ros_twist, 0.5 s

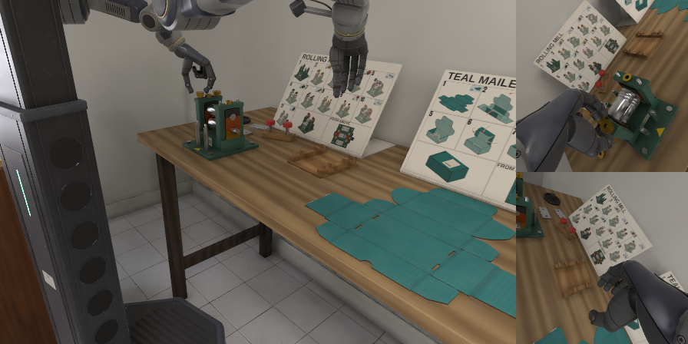R 375 -373 248, 0 0 -100, 94 35 0, 44, tips 15 17 124, 22 76 126, 4 76 126, -13 76 121, -27 78 109. L 406 106 185, -1 1 -100, -76 65 1, 31, tips 15 -24 124, 24 -70 125, 7 -70 125, -10 -40 66, -22 -39 60. Base. Camera -405 -717 411, 74 54 -41, 59 -81 0

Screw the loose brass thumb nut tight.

right_twist: {linear: {x: 0.000, y: 0.000, z: 0.000}, angular: {x: 0.00, y: 0.00, z: 0.00}}
right_gripper: {position: 0.044}
right_thumb: {thumb_x: 0.000, thumb_y: 0.000, thumb_z: 0.000}
right_index: {index_x: 0.000, index_y: 0.000, index_z: 0.000}
right_middle: {middle_x: 0.000, middle_y: 0.000, middle_z: 0.000}
right_ring: {ring_x: 0.000, ring_y: 0.000, ring_z: 0.000}
right_little: {little_x: 0.000, little_y: 0.000, little_z: 0.000}
left_twist: {linear: {x: 0.004, y: -0.001, z: 0.001}, angular: {x: -0.01, y: -0.02, z: 1.73}}
left_gripper: {position: 0.031}
left_thumb: {thumb_x: 0.000, thumb_y: 0.000, thumb_z: 0.000}
left_index: {index_x: 0.000, index_y: 0.000, index_z: 0.000}
left_middle: {middle_x: 0.000, middle_y: 0.000, middle_z: 0.000}
left_ring: {ring_x: 0.000, ring_y: 0.000, ring_z: 0.000}
left_little: {little_x: 0.000, little_y: 0.000, little_z: 0.000}
cmd_vel: {linear: {x: 0.000, y: 0.000}, angular: {z: 0.000}}
